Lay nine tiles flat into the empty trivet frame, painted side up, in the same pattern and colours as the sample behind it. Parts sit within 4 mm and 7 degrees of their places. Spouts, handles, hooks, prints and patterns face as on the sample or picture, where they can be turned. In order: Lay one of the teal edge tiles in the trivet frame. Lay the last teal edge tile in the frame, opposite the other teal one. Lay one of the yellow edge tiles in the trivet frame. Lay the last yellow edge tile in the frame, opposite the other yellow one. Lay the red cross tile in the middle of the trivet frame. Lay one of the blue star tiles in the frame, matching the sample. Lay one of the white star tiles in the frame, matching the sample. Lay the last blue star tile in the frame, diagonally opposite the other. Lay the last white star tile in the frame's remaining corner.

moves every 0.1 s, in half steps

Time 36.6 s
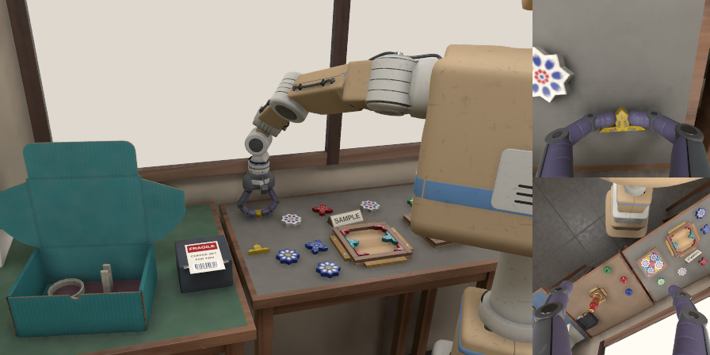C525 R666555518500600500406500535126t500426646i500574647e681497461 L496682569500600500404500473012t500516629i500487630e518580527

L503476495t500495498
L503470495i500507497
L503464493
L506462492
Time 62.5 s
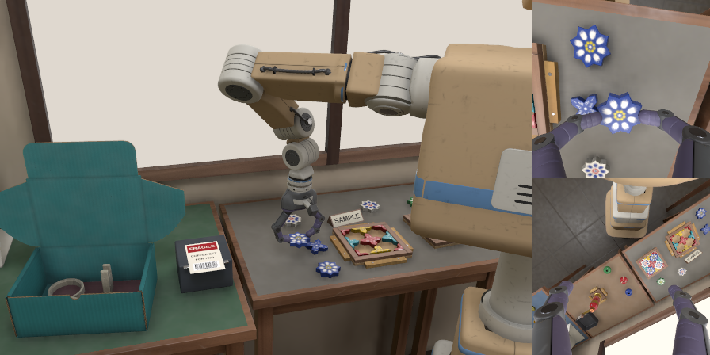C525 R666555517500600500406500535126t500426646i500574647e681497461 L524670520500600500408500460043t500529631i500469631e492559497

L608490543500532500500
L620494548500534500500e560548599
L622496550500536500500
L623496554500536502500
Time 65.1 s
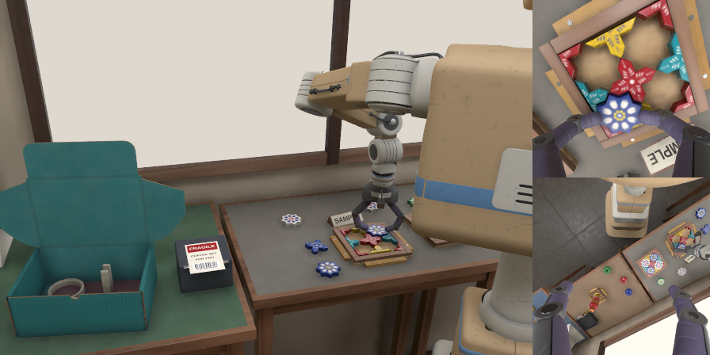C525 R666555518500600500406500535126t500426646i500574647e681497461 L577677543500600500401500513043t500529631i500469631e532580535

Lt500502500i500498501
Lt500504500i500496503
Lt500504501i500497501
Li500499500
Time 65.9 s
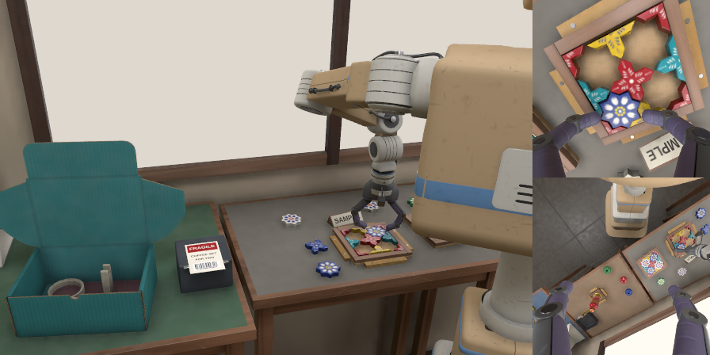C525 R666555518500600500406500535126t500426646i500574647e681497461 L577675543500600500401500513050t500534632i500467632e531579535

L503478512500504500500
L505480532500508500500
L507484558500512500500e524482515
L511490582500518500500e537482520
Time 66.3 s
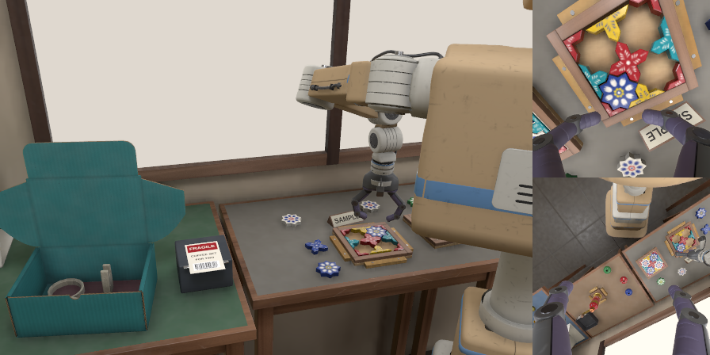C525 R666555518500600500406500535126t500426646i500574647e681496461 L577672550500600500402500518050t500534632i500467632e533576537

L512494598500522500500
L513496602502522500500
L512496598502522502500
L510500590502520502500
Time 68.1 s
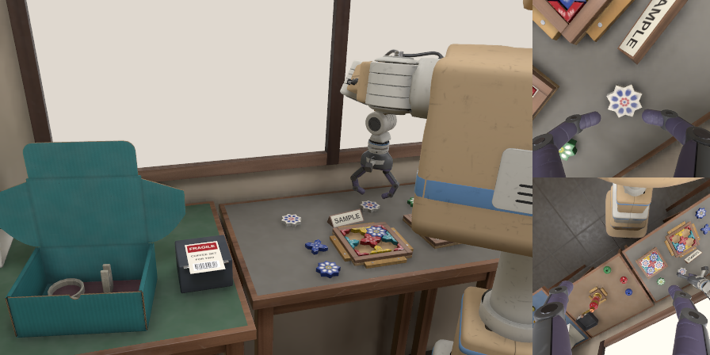C525 R667555518500600500406500535126t500426646i500574647e681497461 L581672584500600500410500543050t500534632i500467632e560575542

L486510493500494500500
L490516494
L497516495
L501518494
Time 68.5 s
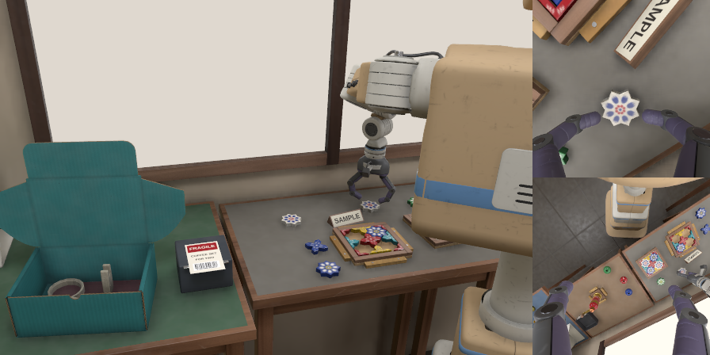C525 R666555518500600500406500535126t500426646i500574647e681497461 L579677584500600500408500540050t500534632i500467632e560578542

L501516496
L501514496
L501510496
L501504496
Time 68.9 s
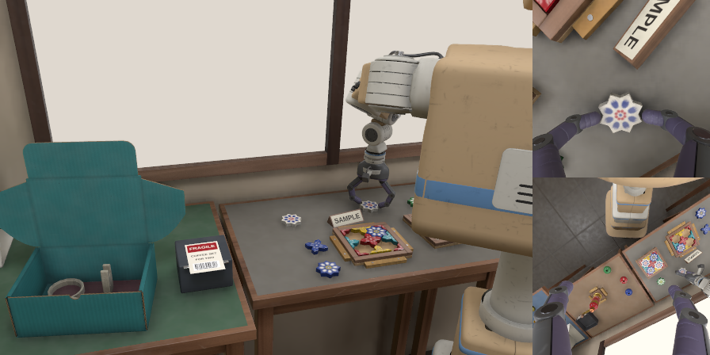C525 R667555518500600500406500535126t500426646i500574647e681497461 L579680584500600500409500540050t500534632i500467632e563581541

L499502494
hold
hold
hold
Lt500495498i500505498
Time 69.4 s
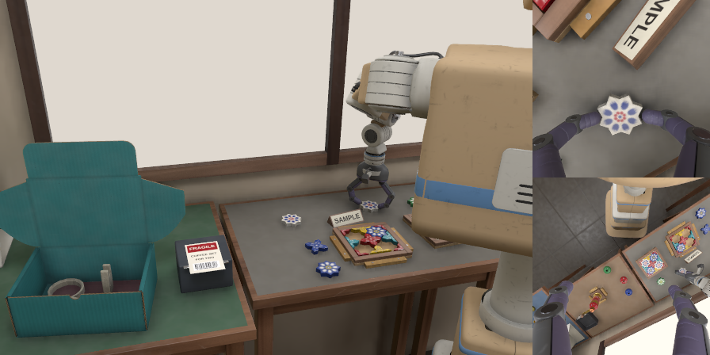C525 R666555518500600500406500535126t500426646i500574647e681497461 L579681584500600500409500540050t500534632i500467632e563582540

hold
Li500504499
Lt500502501i500501500
Lt500500501i500504499
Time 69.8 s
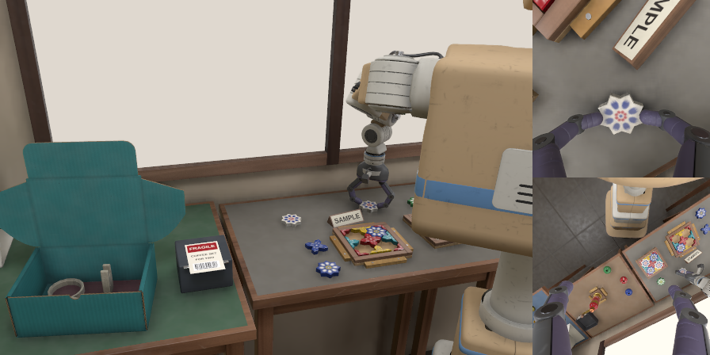C525 R666555518500600500406500535126t500426646i500574647e681497461 L579681584500600500408500540044t500531631i500470631e563581540

Lt500498500i500507498
L501492496t500498499i500505498
L501486496t500497498i500506498
L501476494t500496498i500507498
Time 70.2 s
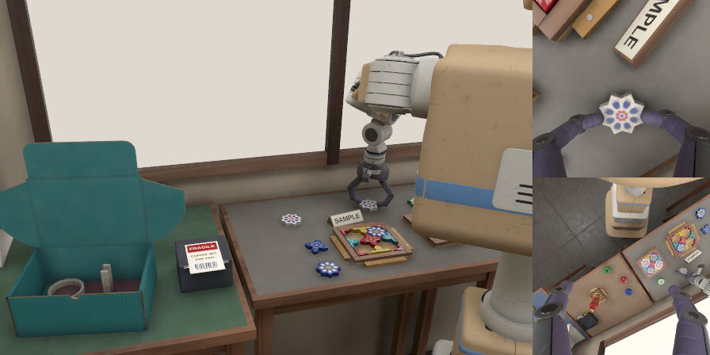C525 R667555518500600500406500535126t500426646i500574647e681497461 L579679584500600500409500540043t500532631i500472630e563581541

L501468494t500495498
L501464494t500495498i500508498
L500464490500502500500
L502464473500506500500
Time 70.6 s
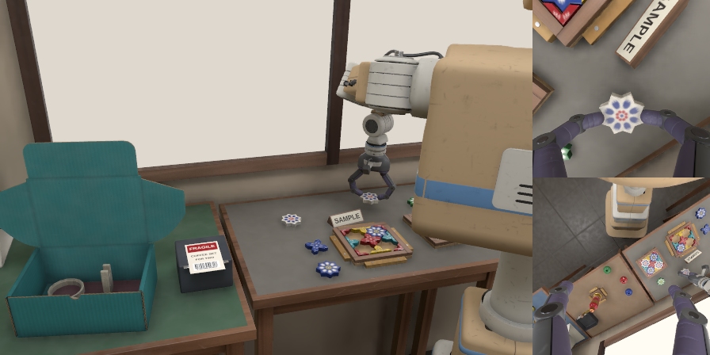C525 R667555518500600500406500535126t500426646i500574647e681497461 L579673583500600500409500541043t500532631i500472631e557576542

L502470446500512500500
L503476415500520500500e428482492
L504484382500528500500e427484488
L505492361498534500500
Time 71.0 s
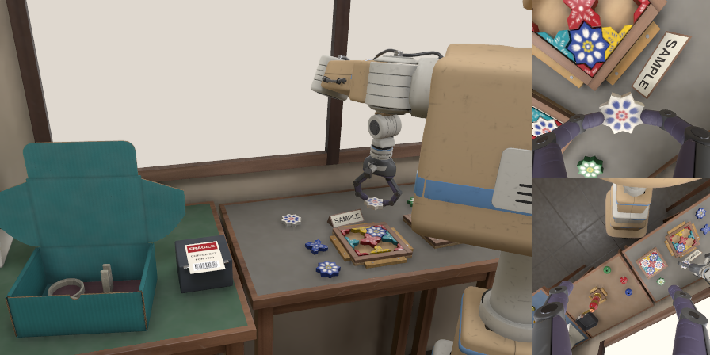C525 R666555518500600500406500535126t500426646i500574647e681496461 L580669563500600501417499556043t500532631i500472631e541572540

L507498351498536500500
L507506353498536500500
L505516363498534498500
L504520392496528499500
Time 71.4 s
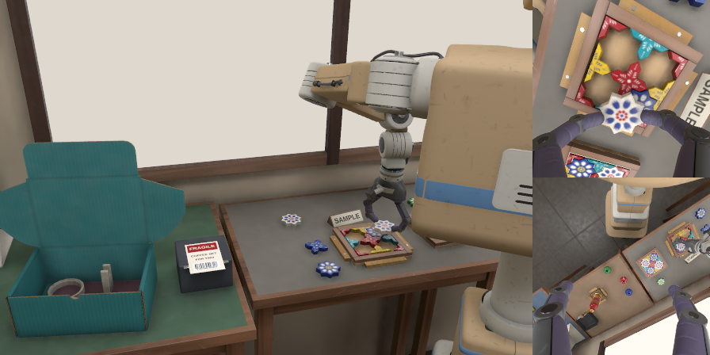C525 R667555517500600500406500535126t500426646i500574647e681497461 L581671534500600501434499575043t500532631i500472631e534575537

L504518427496518501500
L503514458498510500500
L502504483
hold
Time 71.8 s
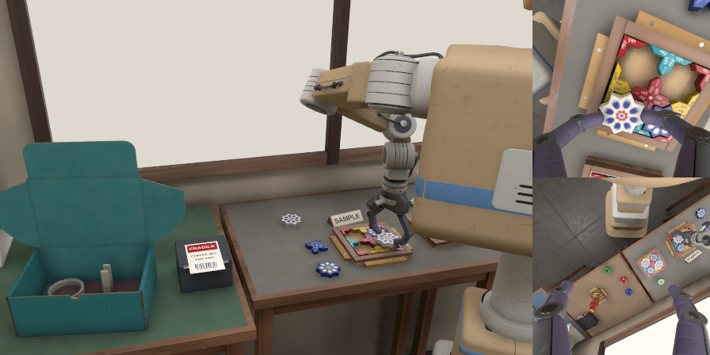C525 R666555518500600500406500535126t500426646i500574647e681497461 L581674527500600500439500579043t500532631i500472631e535579537

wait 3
L502498498
L502498500
hold
hold
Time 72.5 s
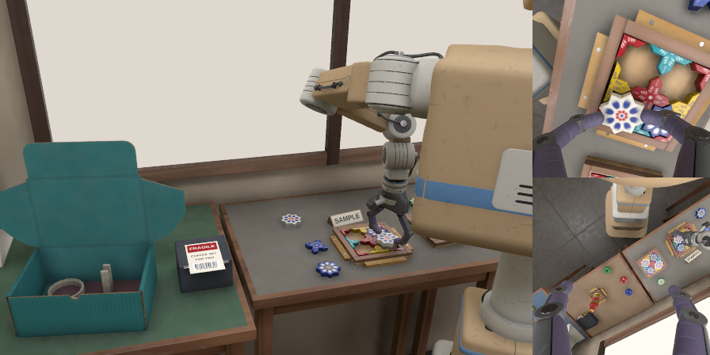C525 R666555518500600500406500535126t500426646i500574647e681497461 L581674527500600500439500579043t500532631i500472631e535579537

hold
L502498498
L504500499i500509497
L503502497
L502502498
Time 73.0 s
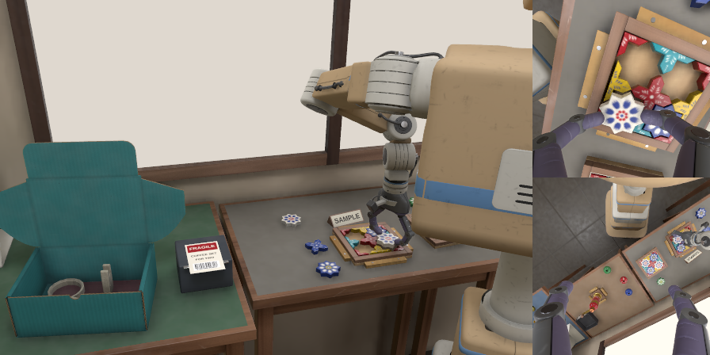C525 R667555518500600500406500535126t500426646i500574647e681497461 L581675527500600500439500579043t500532631i500472631e536580537

L500504498
L500506498
L502508498
L502508498
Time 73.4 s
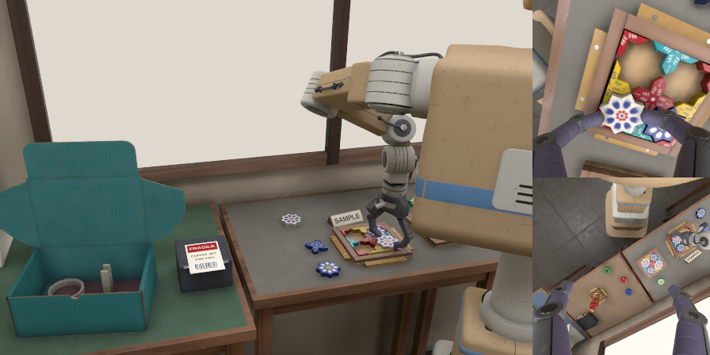C525 R666555518500600500406500535126t500426646i500574647e681497461 L581677527500600500439500579043t500532631i500472631e536581536

hold
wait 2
Lt500497499i500504498
L502498498t500499500i500501500
Lt500502503i500498500
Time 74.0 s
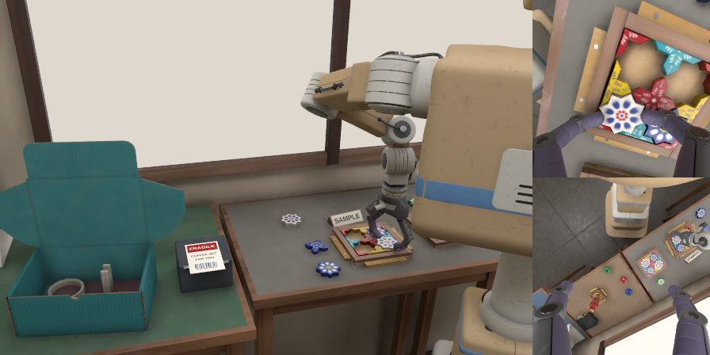C525 R666555518500600500406500535126t500426646i500574647e681497461 L581678527500600500439500579043t500532631i500472631e536581536

hold
Lt500501501i500497500
hold
L500494498t500501500i500498500
L500484498
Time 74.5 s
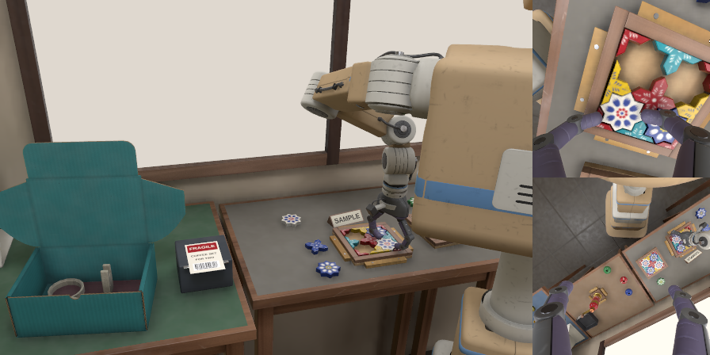C525 R666555518500600500406500535126t500426646i500574647e681497461 L581677527500600500439500579047t500533632i500469631e536581536

L500478498t500501499i500498501
L499476494t500500499
L487478489500502500500t500500499e488482501
L468480477500504500500
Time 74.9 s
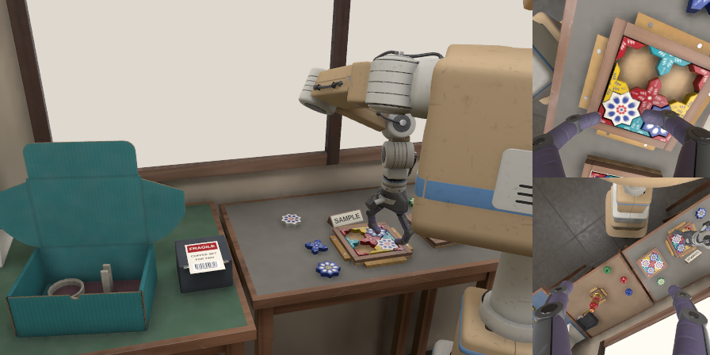C525 R667555518500600500406500535126t500426646i500574647e681497461 L581673527500600500439500579049t500533632i500467632e534578536

L442484462500506500500
L418490449500510500500
L404496438500510500500
L399498435500510500500
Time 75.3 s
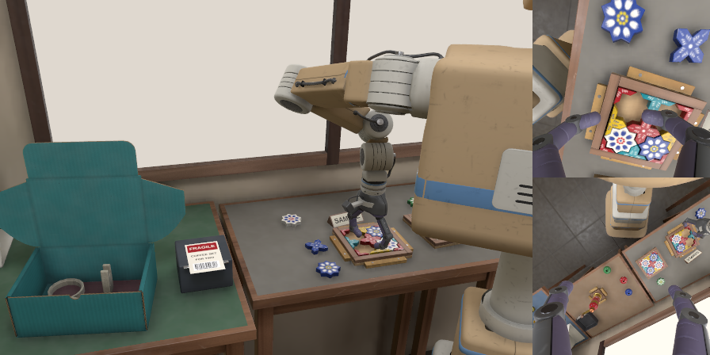C525 R666555518500600500406500535126t500426646i500574647e681497461 L566671519501600500444500583049t500533631i500467632e517576528

L402502438500510502500
L411508443500510502500
L428510453500508500500
L450508468500506500500
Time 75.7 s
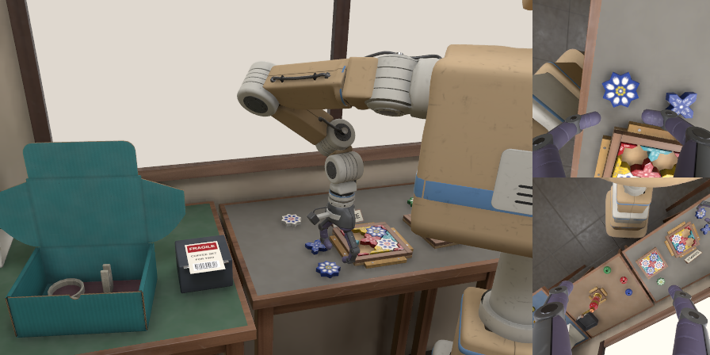C525 R666555517500600500406500535126t500426646i500574647e681497461 L544673505500600500450500587049t500533631i500467632e499570509

L474506483
L492502492
hold
hold
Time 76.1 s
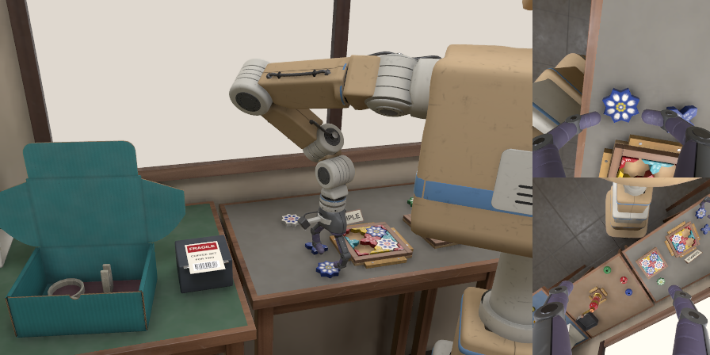C525 R667555518500600500406500535126t500426646i500574647e681497461 L540674503500600500451500587049t500533631i500467632e497568506

L502496498
L502502498500502500500
L502514498500504500500
L502522498500504500500
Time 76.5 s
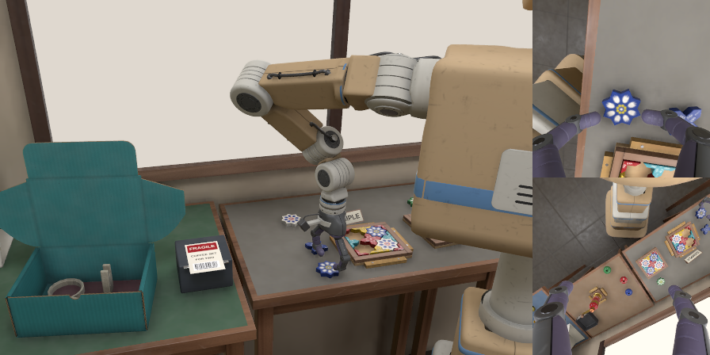C525 R666555517500600500406500535126t500426646i500574647e681497461 L540677503500600500453500588049t500533631i500467632e497569506

L502522498
L502516498
L502510498
L502506498
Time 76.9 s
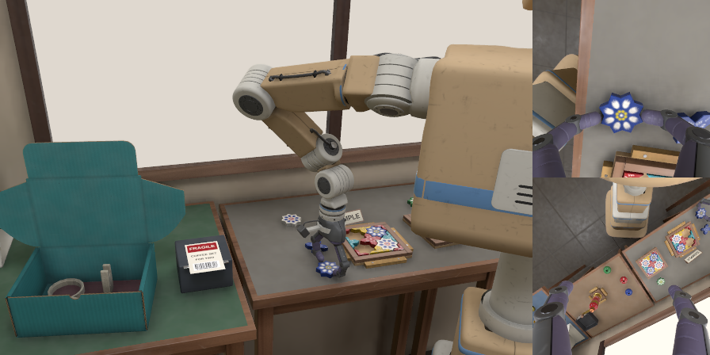C525 R666555518500600500406500535126t500426646i500574647e681497461 L541680503500600500453500588049t500533631i500467632e499572508

hold
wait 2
Lt500495499i500505499
hold
hold
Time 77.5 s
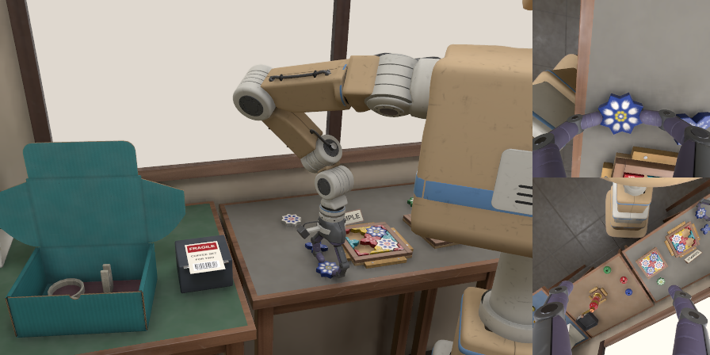C525 R666555518500600500406500535126t500426646i500574647e681497461 L541681503500600500453500588044t500530631i500470631e499572508

Lt500502500i500502499
Lt500501500i500505498
Lt500498499i500508497
L500494498t500496499i500508497
L500486498t500495498i500508497
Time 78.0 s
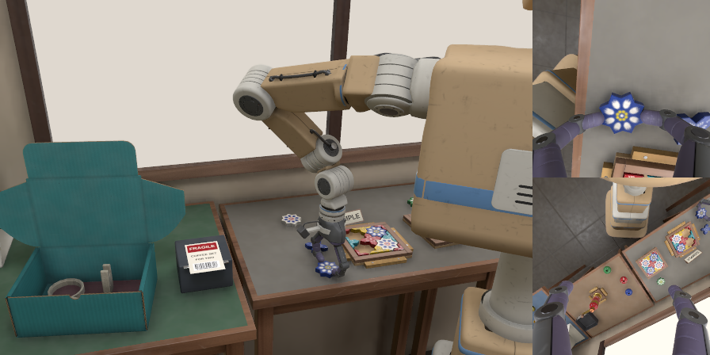C525 R666555518500600500406500535126t500426646i500574647e681497461 L541681503500600500453500588043t500532631i500472630e499572508

L502478498
L502470498
L504466499
L504466501
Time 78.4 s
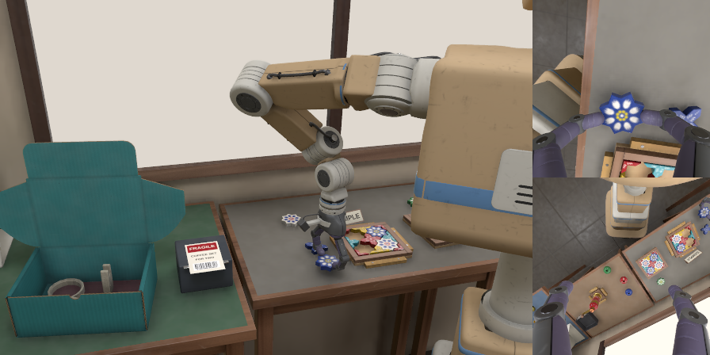C525 R666555518500600500406500535126t500426646i500574647e681497461 L541675503500600500453500588043t500532631i500472630e497569506

L514468509500498500500
L530470522500494500500
L552478537500490500500e540514558
L572490553500486500500
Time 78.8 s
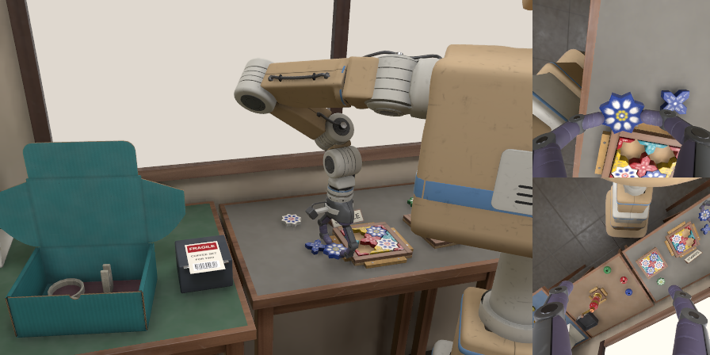C525 R666555517500600500406500535126t500426646i500574647e681497461 L545670507501600500450500587043t500532631i500472630e501569512

L580502562500486502500
L582512561500484502500
L567518548500486500500
L544518529500492500500
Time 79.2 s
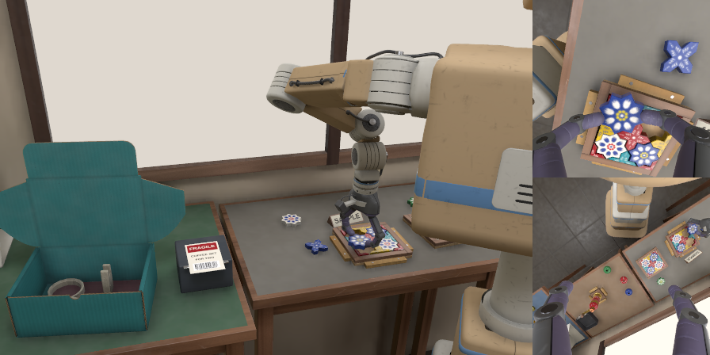C525 R667555518500600500406500535126t500426646i500574647e681497461 L563672521500600500440500580043t500532631i500472630e517575527

L524512513500496500500
hold
hold
hold
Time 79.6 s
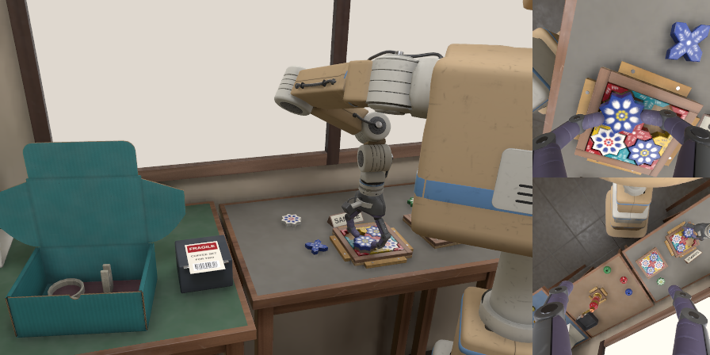C525 R666555517500600500406500535126t500426646i500574647e681497461 L566674523500600500439500579043t500532631i500472630e520577529

L502498500
L502500502502502500500
L502500502
L502502498500500500500
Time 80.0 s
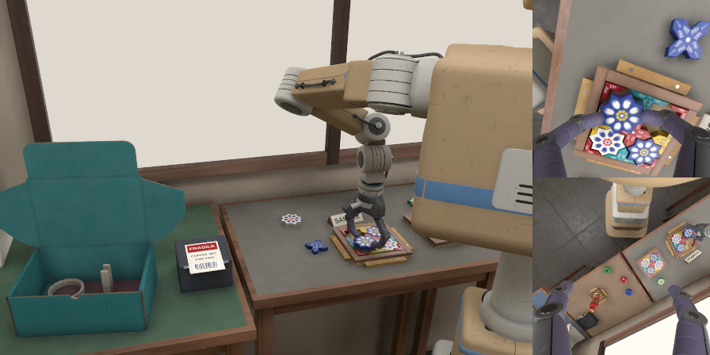C525 R667555518500600500406500535126t500426646i500574647e681497461 L566675524500600500440500580043t500532631i500472630e520577529

L502504498
L502506498
L501508496
L499508496
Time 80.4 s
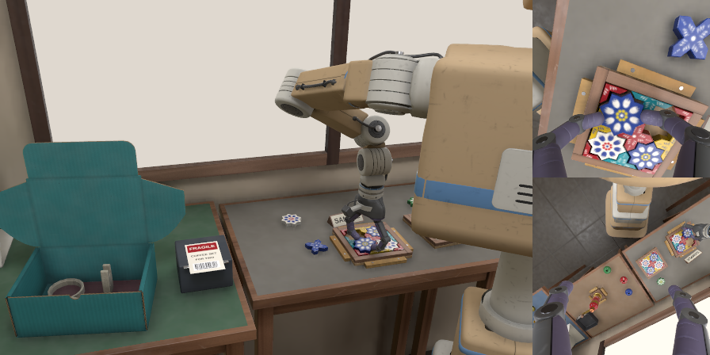C525 R667555518500600500406500535126t500426646i500574647e681497461 L566677523500600500439500580043t500532631i500471630e521578529

L500504498
hold
hold
L502490498
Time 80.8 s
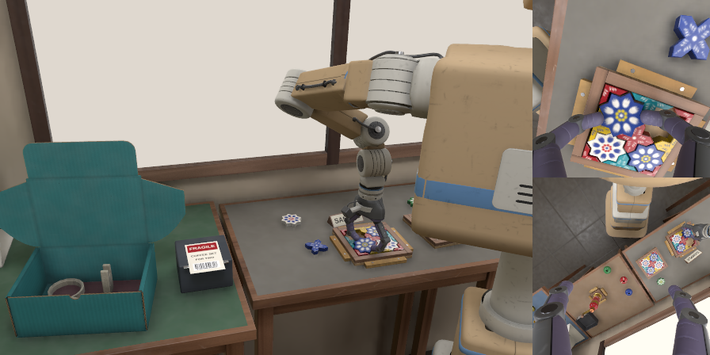C525 R667555518500600500406500535126t500426646i500574647e681497461 L566677523500600500439500580043t500531630i500471630e521578529

L502480498
L502474498
L502474498
L502482498
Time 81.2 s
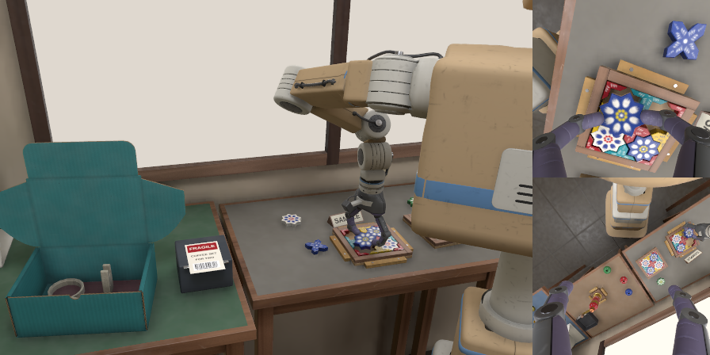C525 R666555518500600500406500535126t500426646i500574647e681497461 L566673524500600500439500580043t500531630i500471630e520576529

hold
hold
L503502497479500523500e574496545
L506502499463498543500e638490573
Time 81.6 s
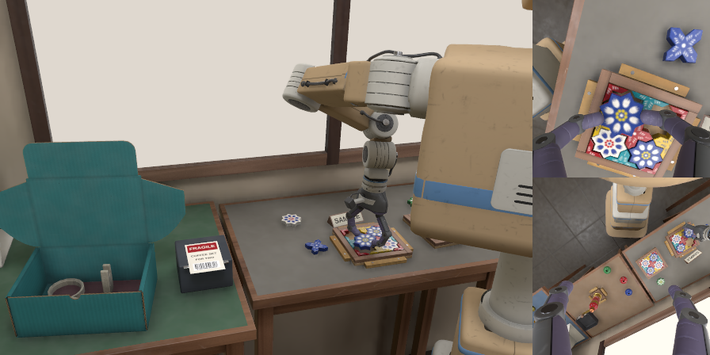C525 R666554517500600500406500535126t500426646i500574647e681497461 L566673523490599490439502580043t500531630i500471630e526576533

L505498505476498536500e608486551
L502500502491498516500
L497504497
L497506495
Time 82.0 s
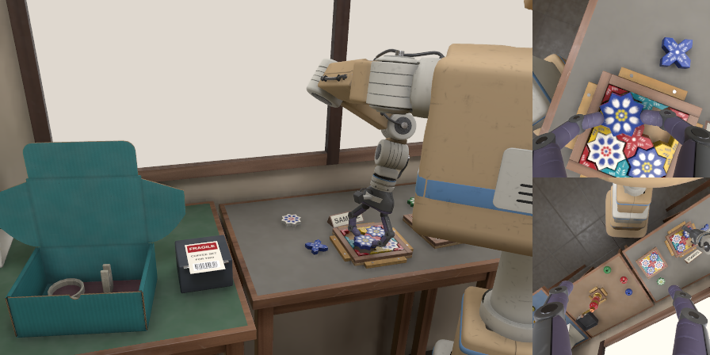C525 R667555518500600500406500535126t500426646i500574647e681497461 L566674523479596482438501579043t500531630i500471630e539575539

L500512498
L504516499
hold
L502500498
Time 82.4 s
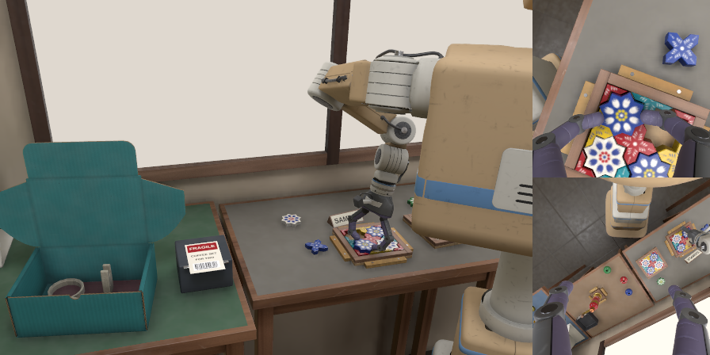C525 R667555518500600500406500535126t500426646i500574647e681497461 L566677524479596482438501579043t500531630i500471630e540577539

hold
hold
hold
Lt500496498i500506498
Lt500499500i500502500
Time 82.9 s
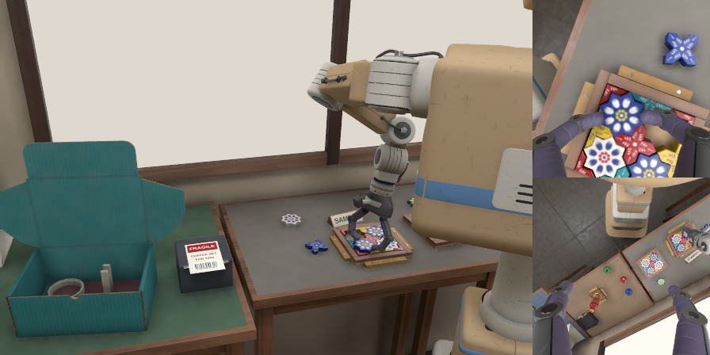C525 R667555518500600500406500535126t500426646i500574647e681497461 L566677523479596483438501579043t500531630i500471630e540577539

Lt500501502i500499500
L501488496i500498500
L501480496i500497500
L500478500t500500499i500497501
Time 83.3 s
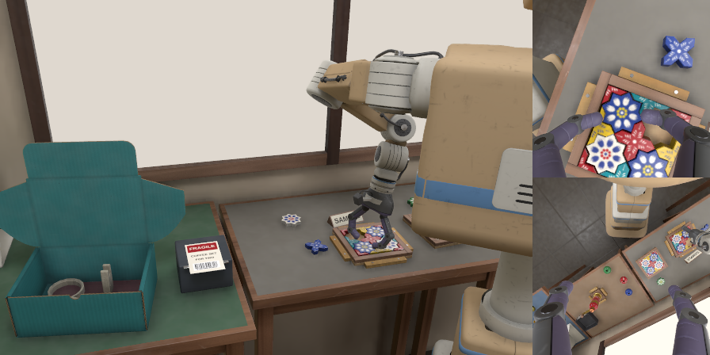C525 R666555518500600500406500535126t500426646i500574647e681497461 L566675523479596483438501579046t500532632i500470630e540576539

L493480504t500500499
L472482521503500495500t500501499e466474494
L448484541506500492500
L418488564510498490500
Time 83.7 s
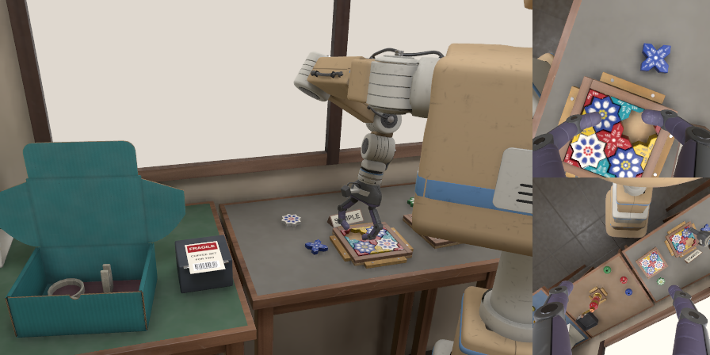C525 R667555518500600500406500535126t500426646i500574647e681497461 L558672530483597485438501579048t500533631i500468631e532571537

L398492581511498487500i500499500
L385496590513498485500
L384498592515498484500
L391502587515498486500
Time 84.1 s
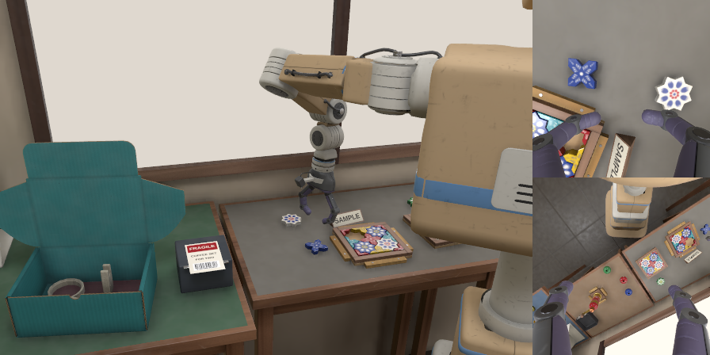C525 R666555518500600500406500535126t500426646i500574647e681497461 L533672550494600494437501577049t500533631i500467631e512566525

L403508578514498489500
L431508557510498491500
L459506534507500494500
L481502515
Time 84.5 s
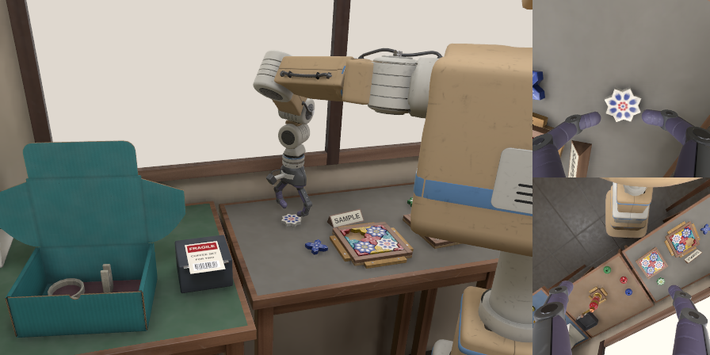C525 R666555518500600500406500535126t500426646i500574647e681496461 L519674562500600499436501577049t500533631i500467631e509567522

hold
hold
hold
hold
hold
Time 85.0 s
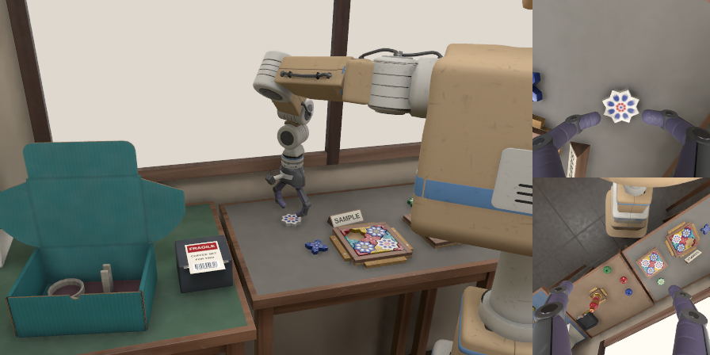C525 R666555518500600500406500535126t500426646i500574647e681496461 L519674562500600500436500577049t500533631i500467631e509567522

L504508499
L504520499500498500500
L502524498
L502520498
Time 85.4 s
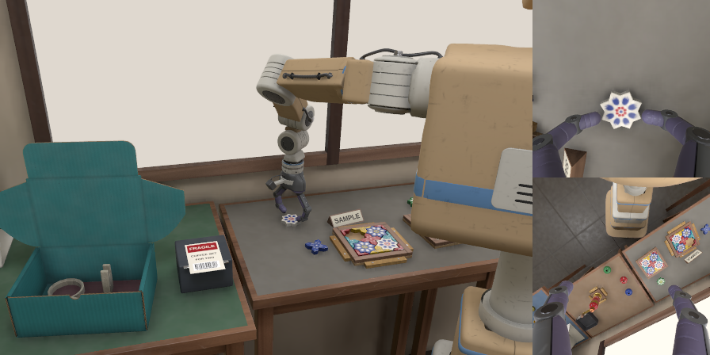C525 R666555518500600500406500535126t500426646i500574647e681497461 L520679562500600499435501576049t500533631i500467631e511569523

L500512498
L502508498
hold
hold
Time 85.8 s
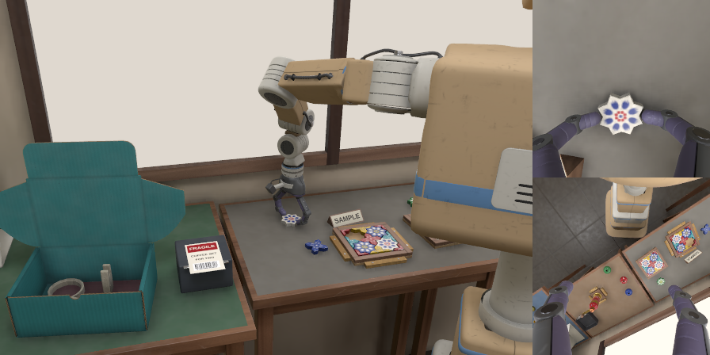C525 R666555518500600500406500535126t500426646i500574647e681496461 L520681562500600500435500576049t500533631i500467631e512571524

hold
hold
Lt500495499i500505499
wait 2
Lt500500499i500504499
